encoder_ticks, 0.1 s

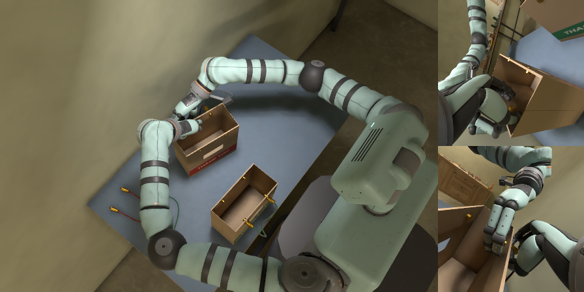R joints 70 29 -44 68 117 -63 -17, 589 34 162, -6 41 -91, 34 86 37, 1, tips 10 29 88, 15 48 92, 5 38 52. L joints 84 44 -67 77 138 -73 -62, 562 37 170, 29 -17 -94, 45 89 -2, 33, tips 10 -16 104, 17 -62 106, 3 -62 105. Torso joints 232. Base. Camera 172 406 1310, 23 -31 -92, -80 -60 0
2845,2376,1549,2826,3382,1336,1851,1,10,29,88,15,48,92,5,38,52,3009,2547,1289,2920,3613,1222,1345,33,10,-16,104,17,-62,106,3,-62,105,232,0,0,2048

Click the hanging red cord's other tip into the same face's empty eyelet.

2851,2361,1559,2794,3417,1298,1809,0,9,29,88,15,47,92,5,38,52,3008,2555,1286,2939,3589,1249,1365,41,-5,-9,102,17,-62,106,2,-63,105,232,0,0,2048
